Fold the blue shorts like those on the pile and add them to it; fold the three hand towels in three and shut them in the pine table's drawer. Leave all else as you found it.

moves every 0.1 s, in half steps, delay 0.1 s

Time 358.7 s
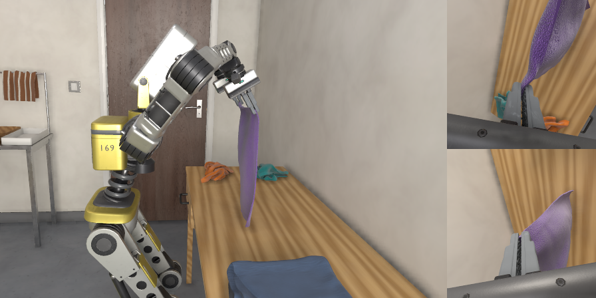C514 R530539530552585508416553487003e482508457 L520540590553585507416553487004e468521649

hold
hold
hold
hold
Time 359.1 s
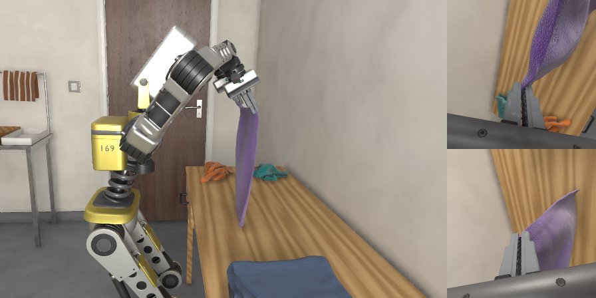C514 R530539530552585508416553487003e482507457 L520540590553585507416553487004e468521649

hold
hold
hold
hold
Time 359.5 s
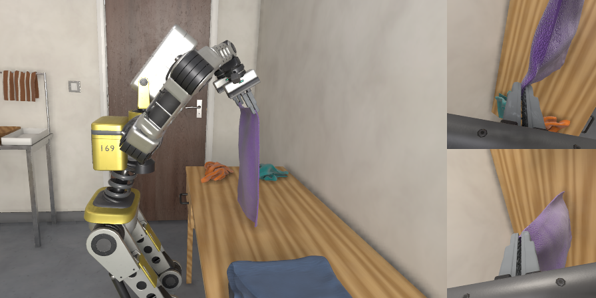C514 R530539530552585508416553487003e482507457 L520540590553585507416553487004e468521649

hold
hold
hold
hold
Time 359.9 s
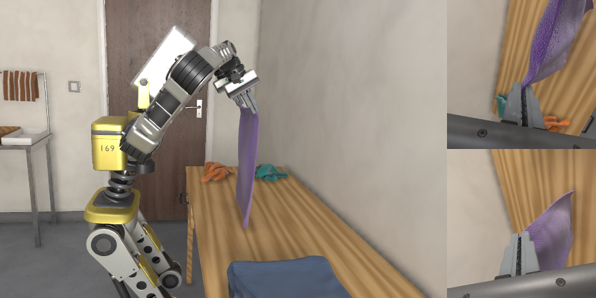C514 R530539530552585508416553487003e482507457 L520540590553585507416553487004e468521649

hold
hold
hold
hold
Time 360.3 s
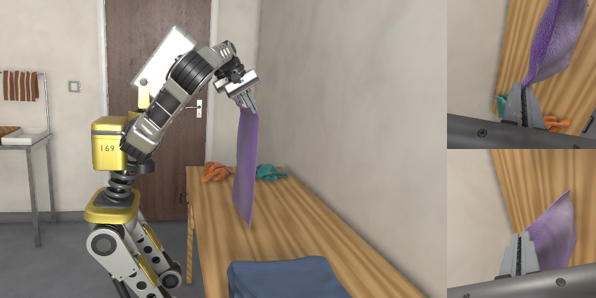C514 R530539530552585508416553487003e482507457 L520540590553585507416553487004e468521649

hold
hold
hold
hold
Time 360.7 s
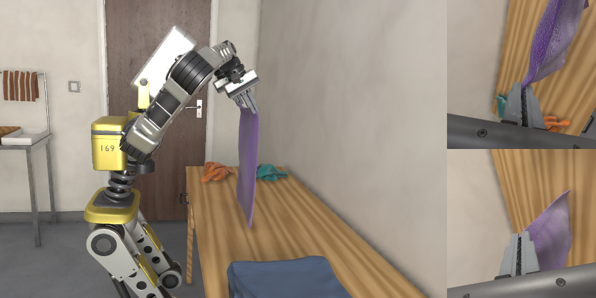C514 R530539530552585508416553487003e482507457 L520540590553585507416553487004e468521649

hold
hold
hold
hold
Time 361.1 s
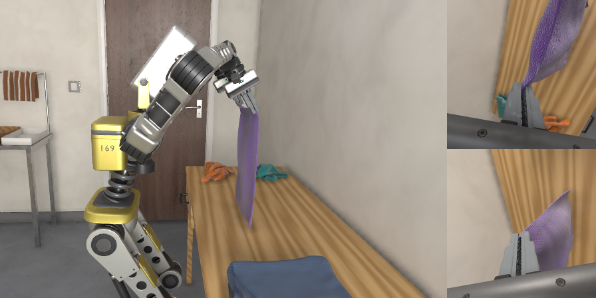C514 R530539530552585508416553487003e482507457 L520540590553585507416553487004e468521649

hold
hold
hold
hold
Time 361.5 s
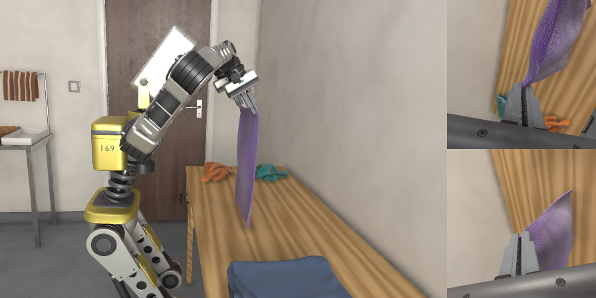C514 R530539530552585508416553487003e482507457 L520540590553585507416553487004e468521649

hold
hold
hold
hold
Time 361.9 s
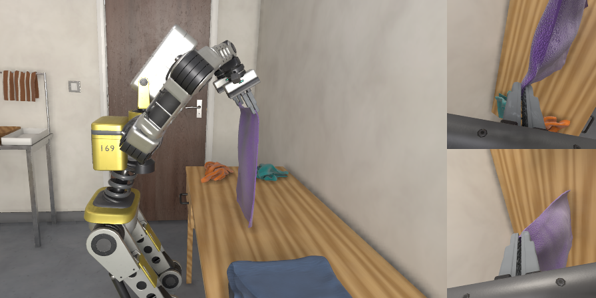C514 R530539530552585508416553487003e482507457 L520540590553585507416553487004e468521649

hold
hold
hold
hold
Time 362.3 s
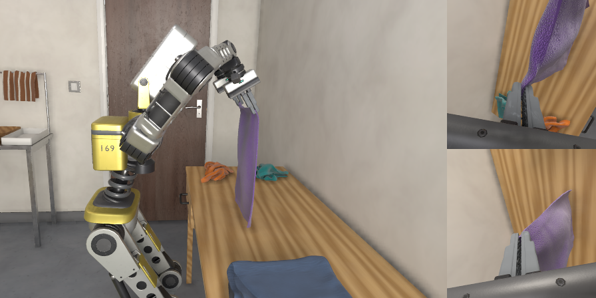C514 R530539530552585508416553487003e482507457 L520540590553585507416553487004e468521649

hold
hold
R477498495500500504500 L478496498501502506500
R453496492499500509500 L454494494501502510500e483482501
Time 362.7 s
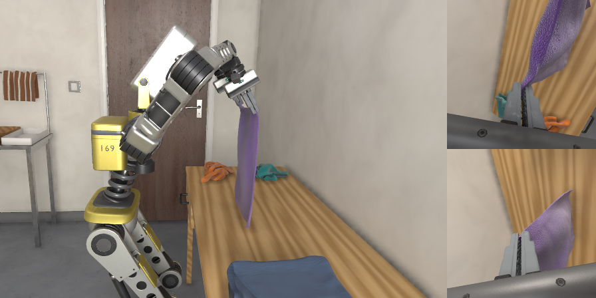C514 R530539530552585508416552487003e482507457 L520540590552585507416553487004e468521649

R442494491498500511500 L444492491500500512500e473474502
R443494492498500511500 L443494492498500511500e474476500
R446496492498500511500 L445496493499500513500e474480500
R446496492500500512500 L446494492499500513500e472478499
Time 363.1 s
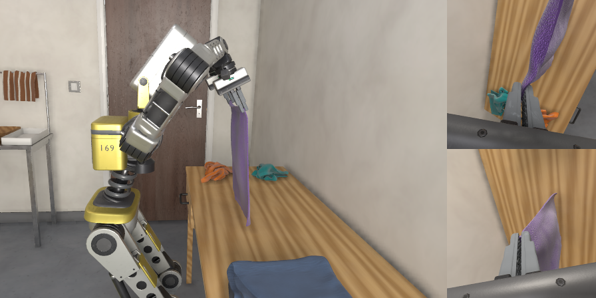C514 R518538528545589507412546486003e478506455 L508539588545589507412546487004e462516649

R444496491500500512500 L446492492500500512500e476480497
R449496491498500511500 L449494494500500512500
R468498494497500508500 L469496497
hold
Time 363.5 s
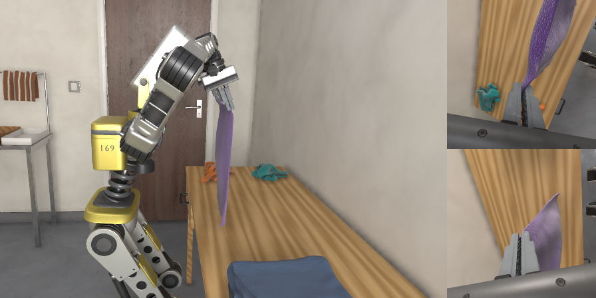C514 R506537526538592506409539486003e476505453 L497537587538592506409538486004e459513648

hold
L500502500499500502500
hold
L500500500
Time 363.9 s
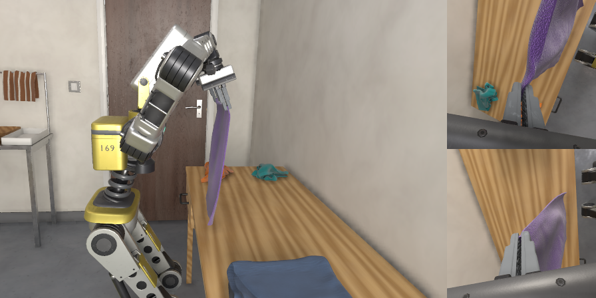C514 R506537526538592506409538486003e476505453 L497537587537593506408538486004e459513648

hold
hold
hold
hold
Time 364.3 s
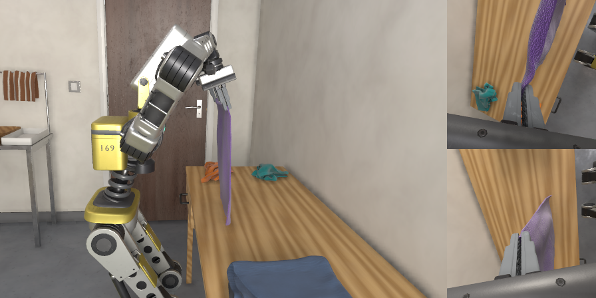C514 R506537526538592506409538486003e476505453 L497537587537593506408538486004e459513648

hold
hold
hold
hold
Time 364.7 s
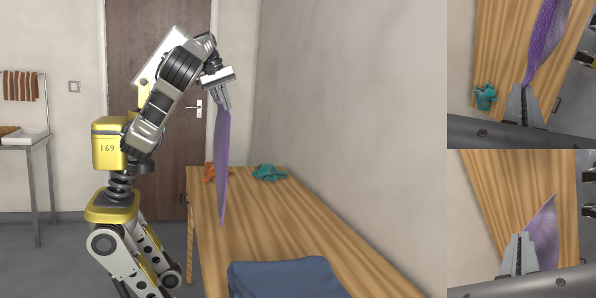C514 R506537526538592506409538486003e476505453 L497537587537593506408538486004e459513648

hold
hold
hold
hold
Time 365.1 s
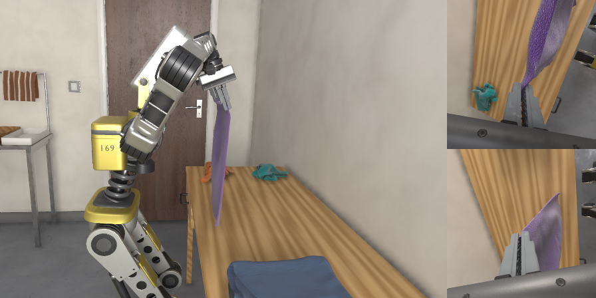C514 R506537526538592506409538486003e476505453 L497537587537593506408538486004e459513648

R502512501500500504500 L502512501501500503500
R503526502 L504526500500500504500
R506532502498502506500 L507532500498500506500
R508532503500502507500 L509532501498500506500
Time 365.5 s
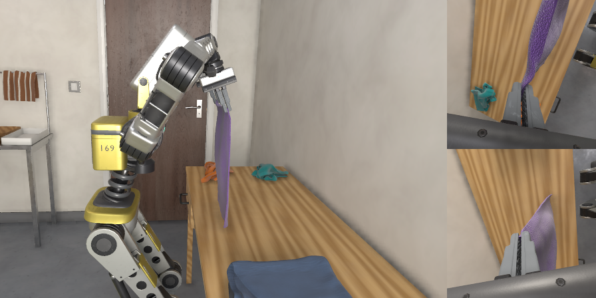C514 R507541526536593505408536486003e478506454 L497541587535593506408536486004e460514649

R517530504 L517530504500500504500
R531528503501500503500e514506504 L530526505
R537524505 L537526505501500503500
R537524505499500502500 L537526505500500504500
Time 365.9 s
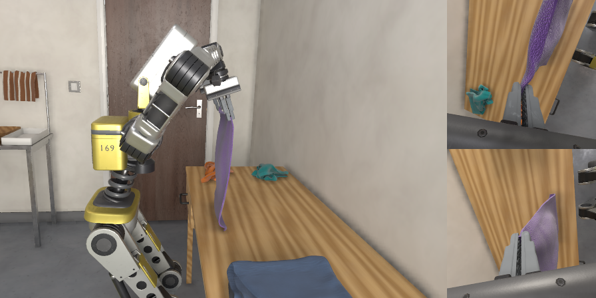C514 R512547527533594505407533486003e481508454 L502547588533594505407533486004e463518650

R537526505498500503500 L537526505
R536526506 L536526506499500502500e510512499
R536526506501500503500 L536526506499500502500e510510499
R537526505 L537524505499500502500
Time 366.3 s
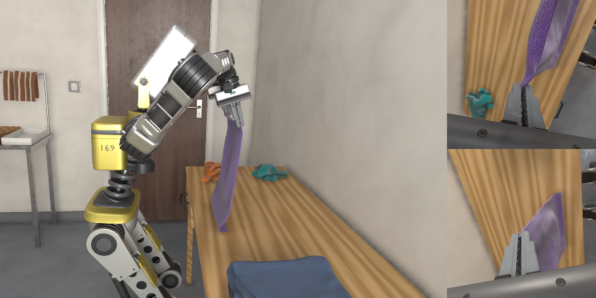C514 R519553528531595504406531486003e486511456 L510553589531595505406531485004e466520650

R536528504501500503500 L536528504501500503500
R535532505 L535532505501500503500
R535534505499500502500 L533534504499500502500
R533534504499500502500 L532534506499502502500
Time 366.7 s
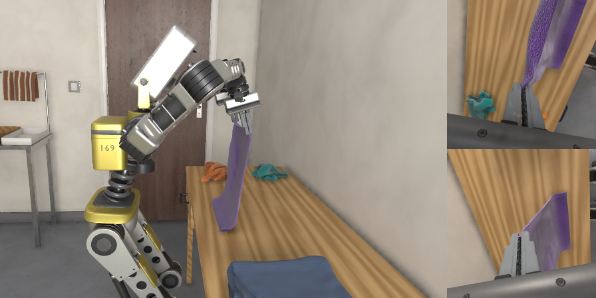C514 R527559529529595505406530486003e490514458 L518559590529595505406530485004e470524650

R533534504501500503500 L535534505500502504500
R535532505501500503500 L535532505
R535534505 L533534504
R533534504499500502500e516510512 L533534504499500502500
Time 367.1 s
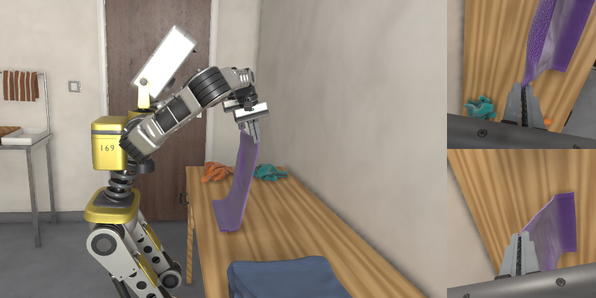C514 R535567530528596504405528486003e495517461 L525567591528596504405528486004e474528649

R533534504500500504500e515510514 L533534504
R535532505 L535532505501500503500
R533534504 L535534505501500503500e514510492
R533534504499500502500 L533534504
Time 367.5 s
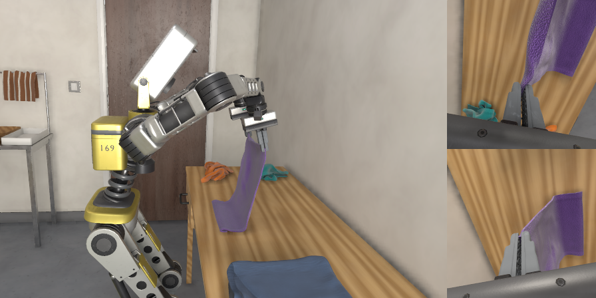C514 R542574531526597504404526486003e498520464 L533574592526596504405526486004e477531648

R533534504 L533534504499500502500
R533536504501500503500 L532536506500500504500
R533536504501500503500 L532538506
R533536504 L531536503499500502500
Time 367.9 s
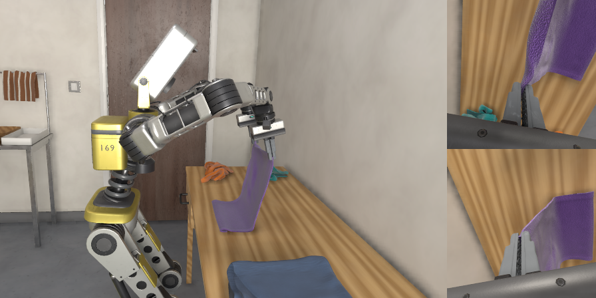C514 R549582532524597504404524486003e503524467 L540582593524597504404524486004e481535646

R532538506499500502500 L533536504499500502500
R530538505 L532538506
R531536503501500503500 L532538506501500503500
R533536504501500503500 L531536503
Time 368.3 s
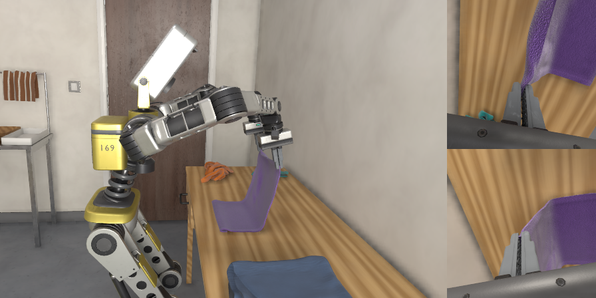C514 R556590533523597503404523486003e507529471 L547590594523597504404523486004e485539644

R533538504 L531536503499500502500
R530538505499500502500 L532536506499500502500e515512484
R530536505500500504500 L532536506500500504500
R531536503 L531536503
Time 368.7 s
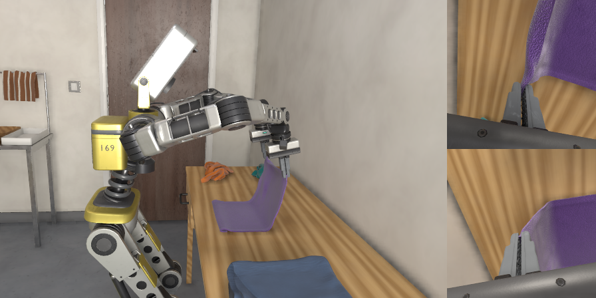C514 R563598535521598503403521486003e510535475 L554598596521598503403521485004e488543640

R530538505 L528538504
R526538504 L526536504
R524536503 L526536504
R527536503 L526538504
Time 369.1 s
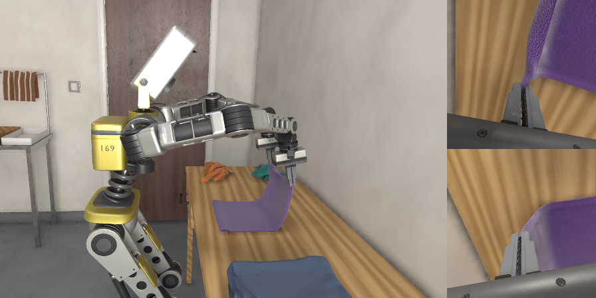C514 R569606536520598503403520486003e513541480 L560606597520598503403520485004e492548637

R526538504 L525538502
R524538503 L524538503
R524536503 L524536503
R524534503 L523534505
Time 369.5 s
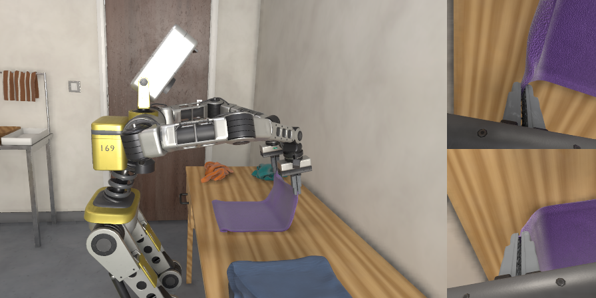C514 R575614536520598503403520486003e515547484 L565614597520598503403520485004e494553634

R515522502 L515522502
hold
hold
hold
